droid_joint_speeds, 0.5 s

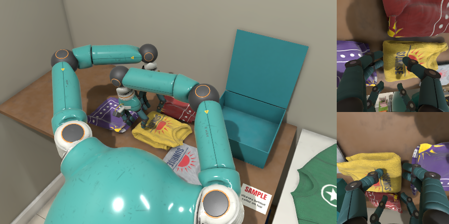R joints 145 5 -81 73 103 -93 11, 381 205 63, 12 -12 -99, 6 99 -11, 42, tips 0 -30 146, 12 29 147, -12 29 146. L joints 128 78 -85 105 -65 87 -40, 489 197 62, -14 -13 -98, -5 -99 14, 42, tips 0 30 145, 12 -29 147, -12 -29 146. Torso joints 308. Base. Camera -302 -306 897, 65 35 -68, 48 -88 0

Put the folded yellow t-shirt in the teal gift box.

[-0.05, -0.03, -0.04, 0.01, -0.05, 0.04, 0.01, 0.67, 0.000, 0.000, 0.000, 0.000, 0.000, 0.000, 0.000, 0.000, 0.000, -0.06, 0.00, -0.01, 0.02, -0.05, -0.06, -0.01, 0.67, 0.000, 0.000, 0.000, 0.000, 0.000, 0.000, 0.000, 0.000, 0.000, 0.000, 0.000, 0.000, 0.000]
